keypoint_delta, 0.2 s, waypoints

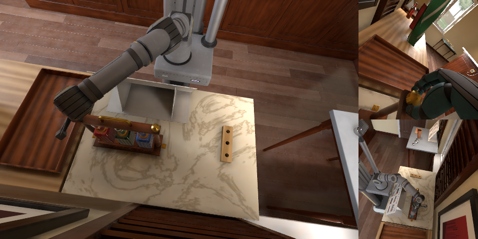R -311 550 234, 0 100 0, -84 0 54, 25, tips 11 21 104, 21 57 106, 6 59 106. Base. Camera 802, 7 92 39, 100 -8 0

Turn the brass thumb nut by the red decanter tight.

R500500500508500495494501504t500495500i499506499m500504499
